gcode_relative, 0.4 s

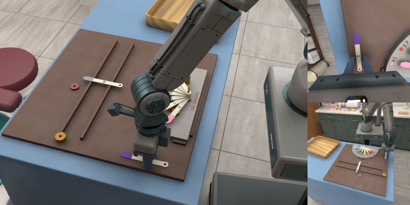R 475 233 906, -1 -1 -100, -13 -99 1, 26. Camera 401 770 1657, 9 -69 -71, -99 -14 2

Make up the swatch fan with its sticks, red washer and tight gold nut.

G91 G1 X0.8 Y-0.3 Z-0.5 A0.0 B0.0 C0.0 S0.0
